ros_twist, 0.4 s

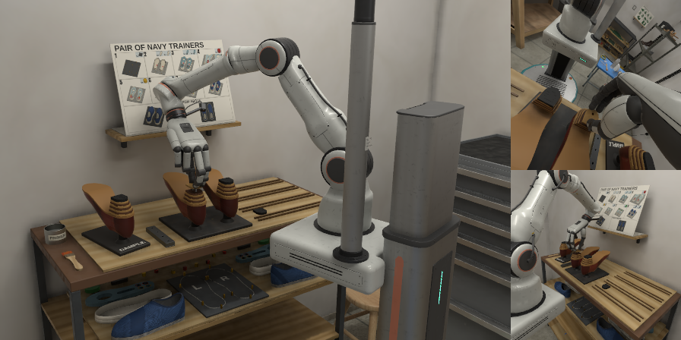R 526 139 187, 0 1 -100, -96 29 0, 24, tips 21 47 176, 33 90 178, 9 96 178, -15 61 80, -31 59 72. Base. Camera -713 1256 717, 63 -72 -29, -75 -66 0

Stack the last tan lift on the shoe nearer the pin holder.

twist: {linear: {x: -0.003, y: 0.004, z: -0.015}, angular: {x: 0.00, y: 0.00, z: 0.00}}
gripper: {position: 0.010}
thumb: {thumb_x: 0.000, thumb_y: 0.000, thumb_z: 0.000}
index: {index_x: 0.000, index_y: 0.000, index_z: 0.000}
middle: {middle_x: 0.000, middle_y: 0.000, middle_z: 0.000}
ring: {ring_x: 0.000, ring_y: 0.000, ring_z: 0.000}
little: {little_x: 0.000, little_y: 0.000, little_z: 0.000}
cmd_vel: {linear: {x: 0.000, y: 0.000}, angular: {z: 0.000}}
